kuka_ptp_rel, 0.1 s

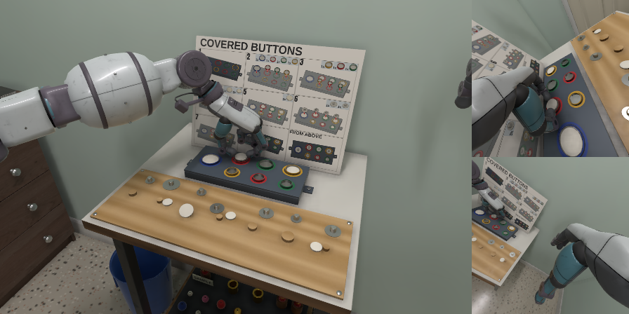R joints 32 119 22 111 -76 62 -146, 663 -413 325, 0 0 -100, 100 0 0, 119, tips 21 -14 152, 30 130 154, 6 130 155. L joints 121 19 -80 60 104 -62 -44, 942 -39 27, 8 -1 -100, -21 98 -3, 12, tips 24 -34 134, 26 -78 136, 9 -55 82. Torso joints 274. Camera 283 -259 486, 78 28 -55, 33 -94 -1

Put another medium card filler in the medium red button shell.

L: PTP_REL {A1 -0.11, A2 -0.02, A3 -0.02, A4 0.08, A5 -0.10, A6 0.11, A7 0.06}
L: GRIP(0.0)
